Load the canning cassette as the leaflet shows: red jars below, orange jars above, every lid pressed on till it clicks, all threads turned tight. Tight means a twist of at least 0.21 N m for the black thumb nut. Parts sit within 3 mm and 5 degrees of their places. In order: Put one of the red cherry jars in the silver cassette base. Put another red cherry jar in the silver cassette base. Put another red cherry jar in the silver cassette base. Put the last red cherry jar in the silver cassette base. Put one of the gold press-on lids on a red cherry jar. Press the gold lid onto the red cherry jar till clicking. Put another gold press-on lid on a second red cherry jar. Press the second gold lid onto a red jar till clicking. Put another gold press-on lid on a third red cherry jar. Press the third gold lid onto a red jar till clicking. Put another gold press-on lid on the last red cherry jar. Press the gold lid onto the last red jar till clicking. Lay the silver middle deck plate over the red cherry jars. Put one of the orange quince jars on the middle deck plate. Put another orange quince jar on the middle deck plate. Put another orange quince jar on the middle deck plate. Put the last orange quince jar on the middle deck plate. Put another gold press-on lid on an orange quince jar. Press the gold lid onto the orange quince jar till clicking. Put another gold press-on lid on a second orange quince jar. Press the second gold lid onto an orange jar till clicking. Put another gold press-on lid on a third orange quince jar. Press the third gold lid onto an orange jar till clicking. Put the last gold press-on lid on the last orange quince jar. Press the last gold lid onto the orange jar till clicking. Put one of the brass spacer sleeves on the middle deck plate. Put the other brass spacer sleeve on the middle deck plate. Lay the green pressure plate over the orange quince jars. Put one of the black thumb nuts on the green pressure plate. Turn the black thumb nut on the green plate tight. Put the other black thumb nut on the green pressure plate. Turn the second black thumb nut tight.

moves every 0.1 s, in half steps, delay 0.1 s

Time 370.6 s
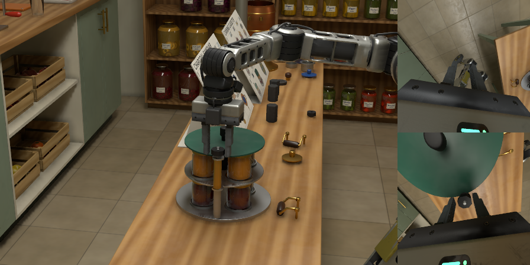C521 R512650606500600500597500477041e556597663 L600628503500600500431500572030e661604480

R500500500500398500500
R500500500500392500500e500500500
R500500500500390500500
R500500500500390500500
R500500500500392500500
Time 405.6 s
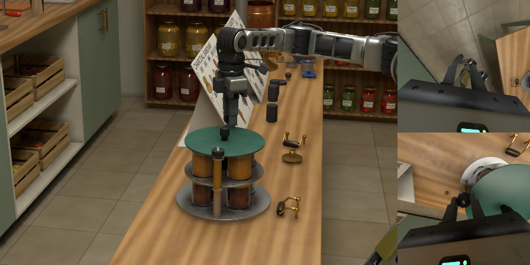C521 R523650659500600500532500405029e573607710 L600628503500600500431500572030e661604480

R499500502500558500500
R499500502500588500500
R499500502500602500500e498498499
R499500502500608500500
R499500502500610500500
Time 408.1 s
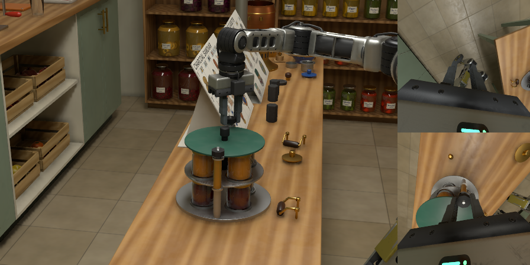C521 R523650659500600500597500526029e572607710 L600628503500600500431500572030e661604480

R499498502500606500500
R499498502500598500500e498496499
R499498502500572500500
R499498502500536500500
hold
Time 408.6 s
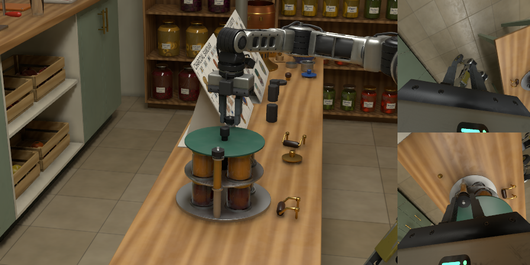C521 R523650659500600500590500455029e572607710 L600628503500600500431500572030e661604480

hold
R499498502500498500512
hold
hold
R500500500500500500500
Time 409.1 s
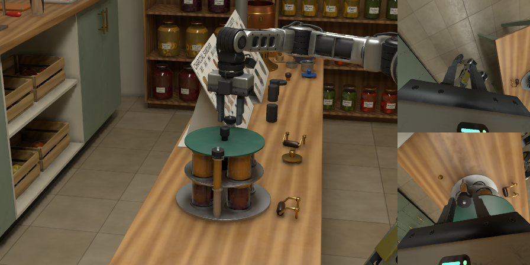C521 R523650659500600500589500455041e572607710 L600628503500600500431500572030e661604480

R500500500500494500500
R500500500500462500500
R500500500500426500500
R500500500500402500500
R500500500500394500500e498496499
R500500500500392500500
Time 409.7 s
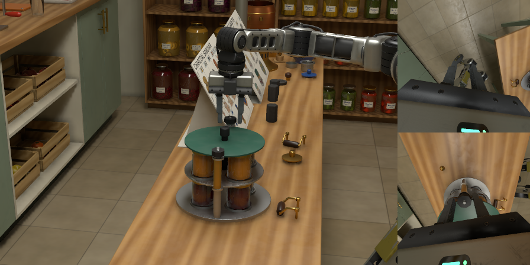C521 R522650659500600500600500510041e572607709 L600628503500600500431500572030e661604480

R500500500500392500500
R500500500500390500500
R500500500500390500500e502496504
R500500500500392500500
R500500500500392500500
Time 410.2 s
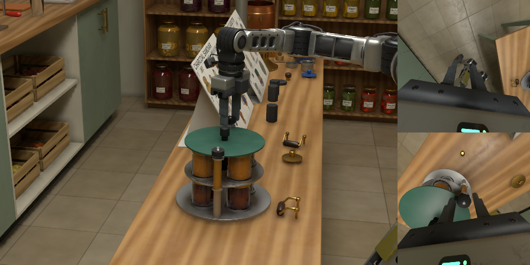C521 R522650659500600500545500589041e573607710 L600628503500600500431500572030e661604480

R501502498500390500500
R500500500500390500500
R500500500500390500500e502494504
R500500500500392500500
R500500500500392500500
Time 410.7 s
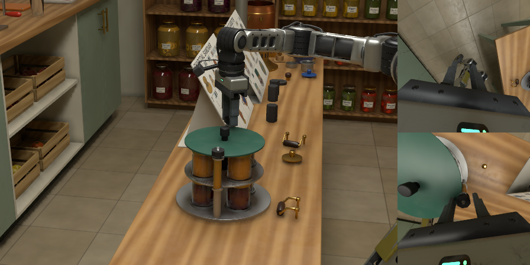C521 R523650659500600500449500586041e573606710 L600628503500600500431500572030e661604480

R500500500500390500500
R500500500500390500500
R500500500500392500500
R500500500500392500500e498496499
R500500500500390500500
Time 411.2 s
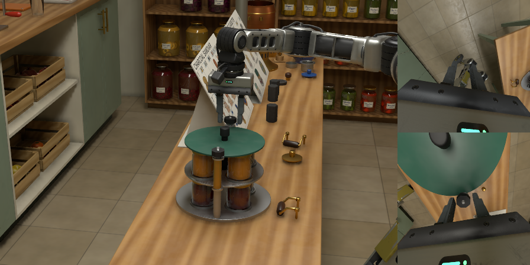C521 R523650659500600500400500504041e572607709 L600628503500600500431500572030e661604480

R500500500500390500500
R500500500500392500500
R500500500499392502500e501494503
R500500500499390502500
R500498500500390500500
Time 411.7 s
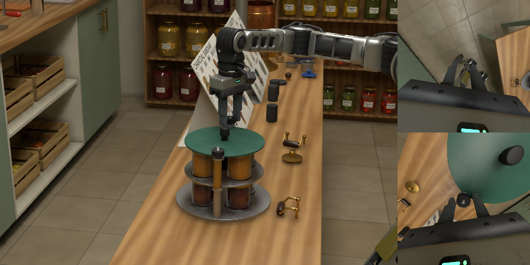C521 R523650659500600500443500418041e573606710 L600628503500600500431500572030e661604480

R500500500500392500500
R500500500500400500500
R502500501500412500500
R500500500500446500500
R500500500500480500500
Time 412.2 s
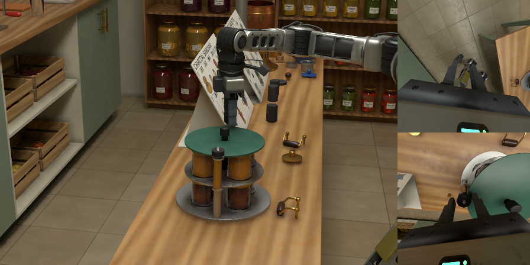C521 R523650659500600500528500404041e572607709 L600628503500600500431500572030e661604480

hold
R500500500
R500500500500500500460
hold
hold
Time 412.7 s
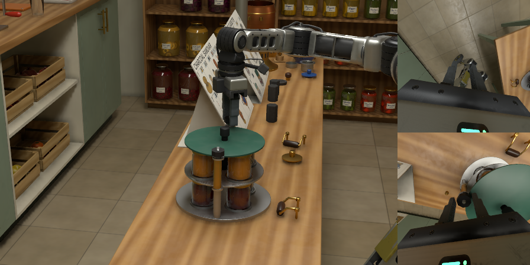C521 R523650659500600500532500405029e572607709 L600628503500600500431500572030e661604480

hold
R499500502500508500500
R499500502500540500500e501492503
R499500502500574500500
R499500502500596500500
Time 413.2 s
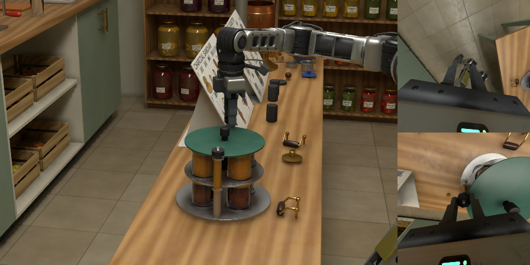C521 R523650659500600500505500400029e573606710 L601628503500600500431500572030e661604480

R499500502500606500500
R499500502500610500500
R499500502500610500500e498498499
R499500502500610500500
R499500502500610500500
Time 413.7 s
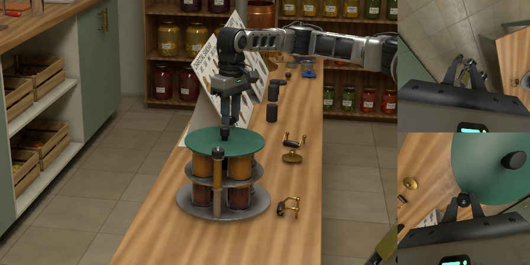C521 R523650659500600500420500440029e573607710 L600628503500600500431500572030e661604480

R499500502500612500500
R499500502500612500500e498496499
R499500502500610500500
R499500502500610500500
R499500502500610500500
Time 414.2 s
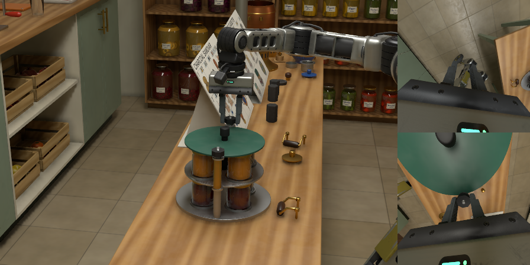C521 R523650659500600500407500536029e573607710 L600628503500600500431500572030e661604480

R497500501500610500500e498496499
R497500501500610500500
R497500501500612500500
R499500502500612500500
R499500502500610500500e498498499
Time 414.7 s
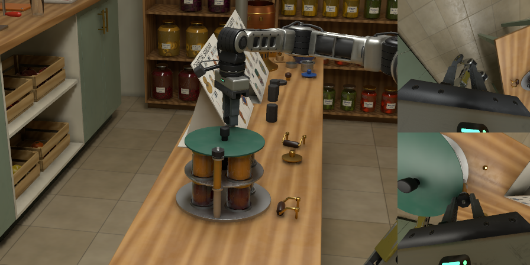C521 R523650659500600500480500598029e573607710 L601628503500600500431500572030e661604480

R497500501500610500500
R497500501500610500500
R497498501500610500500
R499498502500612500500e498496499
R499498502500612500500
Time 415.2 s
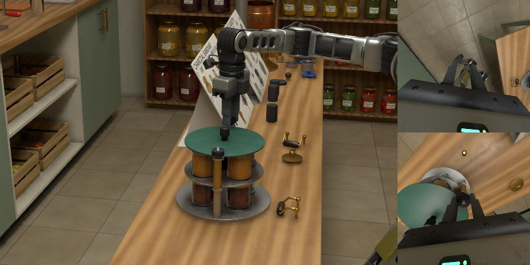C521 R523650659500600500572500569029e572607710 L600628503500600500431500572030e661604480

R499498502500610500500
R499498502500610500500
R499498502500610500500e498496499
R499498502500604500500
R499498502500590500500
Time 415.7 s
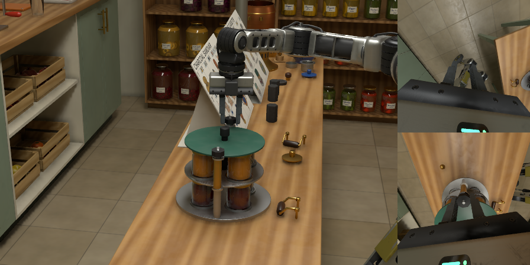C521 R523650659500600500598500478029e572607709 L600628503500600500431500572030e661604480

R499498502500554500500
R499498502500520500500
hold
R499498502500502500500
hold
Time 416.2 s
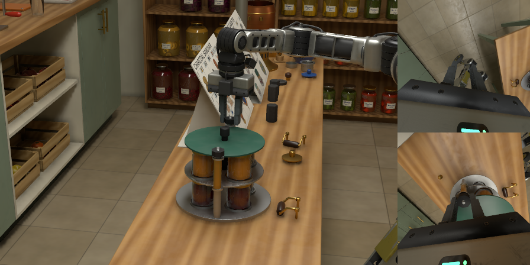C521 R523650659500600500589500455029e572607709 L600628503500600500431500572030e661604480

hold
R499498502500500500512
hold
hold
hold
R500500500500478500500
